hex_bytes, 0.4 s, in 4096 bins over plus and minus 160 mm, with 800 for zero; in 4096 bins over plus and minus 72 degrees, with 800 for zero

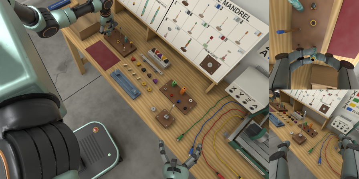R 208 732 115, 34 36 87, 90 -39 -19, 126, tips 0 -75 146, 12 74 147, -12 74 147. L -128 859 822, 1 100 8, -66 6 -74, 5, tips 0 12 130, 12 -10 131, -12 -10 130. Base. Camera 927, 4 90 44, 100 -4 0

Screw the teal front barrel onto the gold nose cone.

8008008008008008000008008008008008008008008008007F67F57DF804835B9BFFF800800800800800800800800800800800800
